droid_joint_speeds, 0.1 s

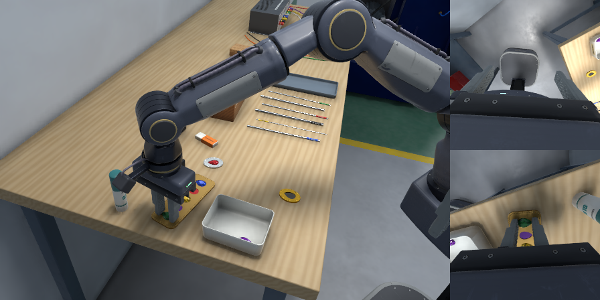R joints 27 55 3 50 -22 67 -40, 582 -477 17, 0 0 -100, 38 -93 0, 24. L joints -39 36 2 73 -16 84 43, 445 -37 269, 0 0 -100, 0 -100 0, 110. Torso joints 526. Camera 787 -46 555, -49 -61 -63, -81 59 5

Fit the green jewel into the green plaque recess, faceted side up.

[0.00, 0.00, 0.00, 0.00, 0.00, 0.00, 0.00, 0.76, 0.00, 0.00, 0.00, 0.00, 0.00, 0.00, 0.00, 0.00, 0.000]
